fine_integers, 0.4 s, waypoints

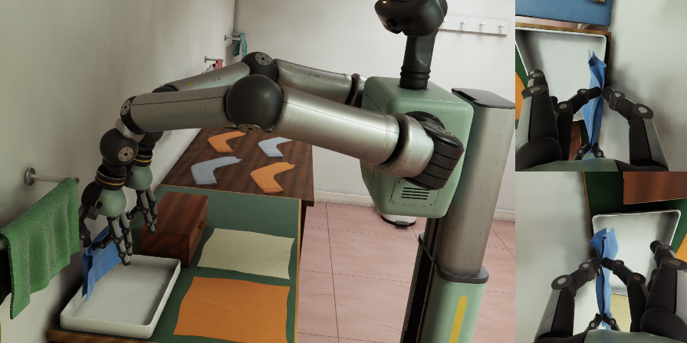R 715 6 174, 26 -1 -97, -96 8 -26, 0, tips 0 -9 146, 23 77 145, 0 7 148, -23 88 141. L 737 168 176, 26 -2 -97, 96 -7 26, 0, tips 0 10 144, 23 -87 141, 0 -7 145, -23 -78 145. Base. Camera 403 1212 733, -1 -94 -33, -100 -2 8
71467,613,17427,-19979,21594,-2742,0,0,-945,14563,2303,7745,14477,0,748,14753,-2303,8754,14101,73738,16809,17618,21503,20012,2665,0,0,1004,14389,2303,-8696,14137,0,-728,14510,-2303,-7785,14537,0,0,0

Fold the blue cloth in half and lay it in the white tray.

72204,627,16206,-19979,21593,-2740,0,0,686,13755,2303,7713,14490,0,-1880,13292,-2303,8912,14028,74445,16784,16506,21506,20010,2661,0,0,160,14027,2303,-8904,13994,0,569,13908,-2303,-7763,14549,1,15,4
